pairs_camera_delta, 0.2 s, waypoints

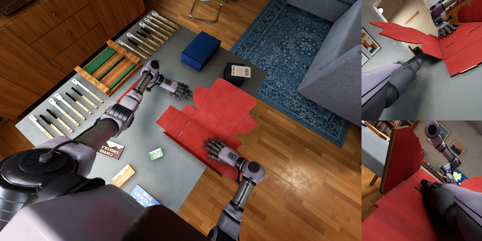R 205 196 789, -28 8 96, -74 -65 -16, 30, tips 55 104 74, 30 144 97, 5 154 101, -20 144 98, -44 122 85. L -33 -153 870, 29 40 87, -90 -20 40, 29, tips 55 -104 75, 30 -143 97, 5 -153 102, -20 -145 97, -44 -122 85. Base. Camera 1523, 0 -32 -95

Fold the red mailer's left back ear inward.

R: position x=+0 y=+7 z=+7 rotation rx=-2.5 ry=+2.0 rz=-0.5 grip=-15 index index_x=-1 index_y=-5 index_z=+5 middle middle_x=+0 middle_y=-12 middle_z=+12 ring ring_x=+1 ring_y=-6 ring_z=+6 little little_x=+0 little_y=+0 little_z=+0 | L: position x=+28 y=+15 z=-2 rotation rx=+0.3 ry=-0.4 rz=-0.6 grip=-1 thumb thumb_x=+0 thumb_y=+0 thumb_z=+0 index index_x=+0 index_y=+0 index_z=+0 middle middle_x=+0 middle_y=+0 middle_z=+0 ring ring_x=+0 ring_y=+0 ring_z=+0 little little_x=+1 little_y=+0 little_z=+0 | base forward=+0 left=+0 turn_left=+0.0
